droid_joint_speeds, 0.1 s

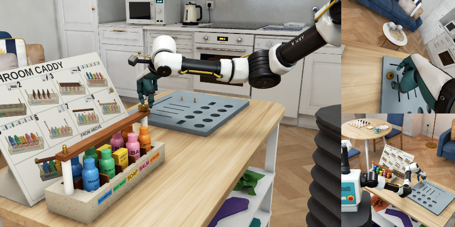R joints 19 53 80 17 -81 64, 451 -679 71, 0 1 -100, 30 -95 -1, 24, tips 15 20 124, 15 74 125, 6 43 74, -10 40 66, -22 39 60. Torso joints 294. Base. Camera 655 492 429, -23 -92 -32, -97 24 -1

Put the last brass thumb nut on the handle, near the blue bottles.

[0.01, -0.05, -0.08, -0.05, 0.06, 0.01, 0.75, 0.000, 0.000, 0.000, 0.000, 0.000, 0.000, 0.000, 0.000, 0.000, 0.000, 0.000, 0.000, 0.000, 0.000, 0.000, 0.000, 0.000, 0.000, 0.00]
